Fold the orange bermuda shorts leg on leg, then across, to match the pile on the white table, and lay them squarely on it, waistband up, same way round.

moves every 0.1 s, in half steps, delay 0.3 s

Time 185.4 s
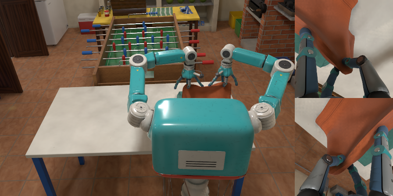C534 R602713592500600500497500600002t500496621i584500618m500511621r425500622e660667548 L549711591500600500503500400002t500504619i584500618m500488623r424500621e480662570

R500500523504500499500 L496502522
R501502525 L497502524502500501500
R501502525 L495502524
R501502525502502501500 L495504526502500501500
R501504525504502501500 L495506526504500501500
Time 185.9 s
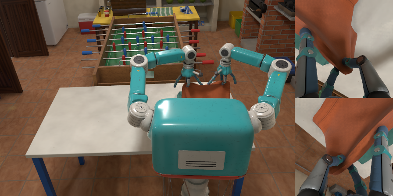C534 R602713598500600501497499600002t500496621i584500618m500511621r425500622e657668550 L549712597500600501502501400002t500504619i584500618m500488623r424500621e481663570

R502504527 L495506526
R502506527504500499500 L495506526
R501508525504500499500 L495508526504500501500
R501510525504500499500 L497510524
R501510525504500499500 L496512522
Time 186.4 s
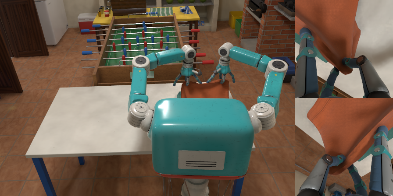C534 R602715605500600503497497600002t500496621i584500618m500511621r425500622e654669553 L548713604500600504503504400002t500503618i584500618m500488623r424500621e483665571

R500510523 L496514522504500499500
R502512520504500499500 L496514522
R501514518 L495514520504502501500
R501514518504502501500 L495514518
R501512516 L494514516502500501500
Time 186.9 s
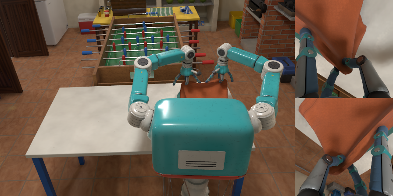C534 R602719612500600505497495600002t500496621i584500618m500511621r425500622e650672555 L548717611500600506503506400002t500503618i584500618m500488623r424500621e485667571

R502510514 L496512514
R501510512504500499500 L497512511502500501500
R501508510 L496510509
L495504506
hold
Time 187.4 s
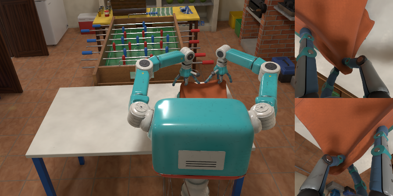C534 R602723617499600507497493600002t500496621i584500618m500511621r425500622e648674557 L548721616500600508503508400002t500503618i584500618m500488623r424500621e487670572

R502496499
hold
L496498499
hold
R502500501 L496500501502500499500
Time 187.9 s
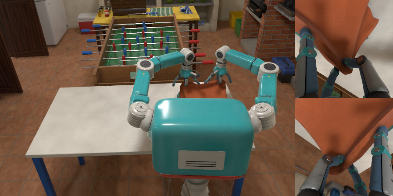C534 R602724619500600509497491600002t500496621i584500618m500511621r425500622e647675557 L548723617500600508503508400002t500503618i584500618m500488623r424500621e488671572

R502502506 L495502506
R501504510502500499500 L495506510502500501500
R501506512 L496508514
R503508512504502499500 L496508514502500501500
R502508514e485502504 L496508514504500501500
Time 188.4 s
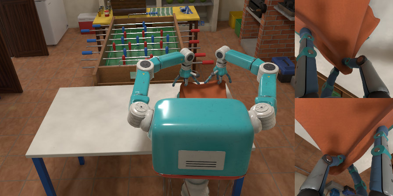C534 R602725620500600509497491600002t500496621i584500618m500511621r425500622e647675557 L548723618500600509503509400002t500503618i584500618m500488623r424500621e488671572

R501508516504500499500 L494510516
R501508516 L494510516
R503510516504500501500 L496510516502500501500
R503508516 L496510516504500501500
R502506514 L496508514
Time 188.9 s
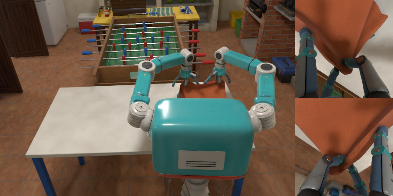C534 R601728624500599511497489599002t500496621i584500618m500511621r425500622e644676558 L548726623500599511503511401002t500503618i584500618m500488623r424500621e490673572

R501506512504502499500 L493508512
R501506510 L495506512502500501500
R502504508 L496504507
R501500504502500499500 L495502504
L494500500502500499500
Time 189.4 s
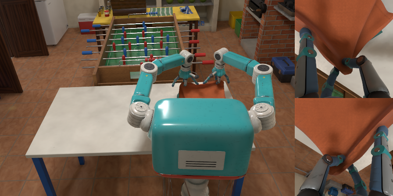C534 R601731628500599513497487599002t500496621i584500618m500511621r425500622e641678560 L548729627500599513503513401002t500503618i584500618m500488623r424500621e493676572

hold
L496496499
hold
hold
hold
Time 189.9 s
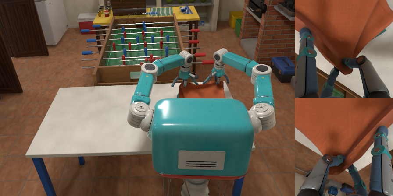C534 R601732630500599514497486599002t500496621i584500618m500511621r425500622e640679560 L548730628500599514503514401002t500503618i584500618m500488623r424500621e493676572

R501498502 L494500502
R500502508 L494502508
R500506513 L493506512
R500506513502500499500 L493508512502500501500
R500508513 L492510515
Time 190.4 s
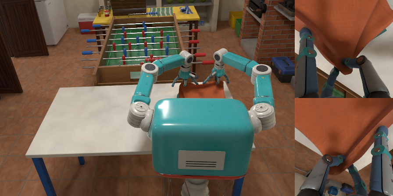C534 R601732630500599514497486599002t500496621i584500618m500511621r425500622e640679560 L548730629500599514503514401002t500503618i584500618m500488623r424500621e494677572

R498510515 L492512515
R499512517502500499500 L492514517502500499500
R498514515 L492516517
R498516515504500501500 L492516515502502501500
R500516513 L491516513
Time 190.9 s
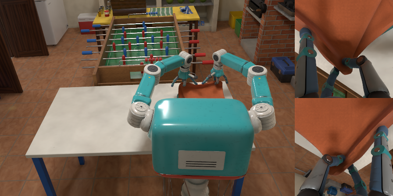C534 R601735634500599514497486599002t500496621i584500618m500511621r425500622e635681562 L547733633500599514503514401002t500503618i584500618m500488623r424500621e497679572

R499516511504502499500 L493518510504500501500
R498518509 L492520509
R498518509504500499500 L492520509504500501500
R500518506 L493518506
R501516504 L493516504502500501500
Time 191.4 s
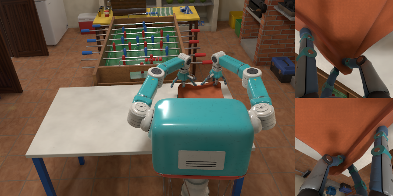C534 R600740639500599516497484599002t500496621i584500618m500511621r425500622e629685563 L547738638500599516502516401002t500503618i584500618m500488623r424500621e501683571

R501514502502500501500 L492516502502500501500
R501514502504500501500 L494514502
R500512500 L496512499502500499500
Rm500461460
hold
